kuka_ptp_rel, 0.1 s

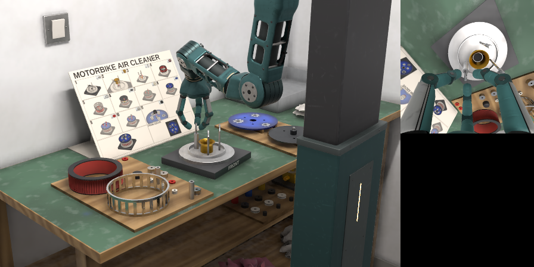R joints 5 1 106 -32 -82 -128, 418 -86 917, 0 0 -100, -51 86 0, 27, tips 0 -22 152, 18 11 152, -19 11 153. Torso joints 811. Base. Camera -730 1197 1541, 62 -70 -36, -75 -66 0

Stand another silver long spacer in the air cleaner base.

PTP_REL {A1 -2.63, A2 0.03, A3 1.84, A4 -1.31, A5 -3.23, A6 1.63}
GRIP(29.2)
